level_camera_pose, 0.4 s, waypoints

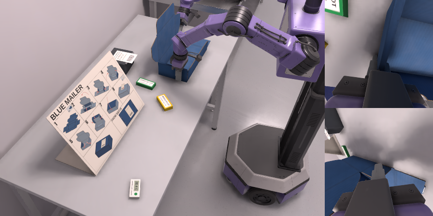R 79 1010 1549, -26 73 -63, 29 68 67, 0. L 80 1040 1229, -1 100 0, 41 0 91, 13. Base. Camera 1060, 0 72 70, 100 0 0
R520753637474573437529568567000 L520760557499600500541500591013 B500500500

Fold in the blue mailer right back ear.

R529752630463568437534573559000 L520760557499600500541501591004
